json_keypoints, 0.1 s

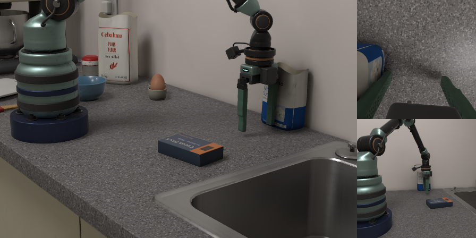R 475 -12 24, 0 0 -100, -81 -58 0, 78. Camera 265 -1288 414, 2 96 -29, 100 -2 0
{"arm": {"points": [475.5, -12.2, 144.4, 515.3, 16.3, 24.4, 435.4, -40.8, 24.5]}}

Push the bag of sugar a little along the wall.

{"arm": {"points": [480.2, -9.3, 145.8, 521.4, 20.0, 26.0, 440.3, -38.5, 25.6]}}
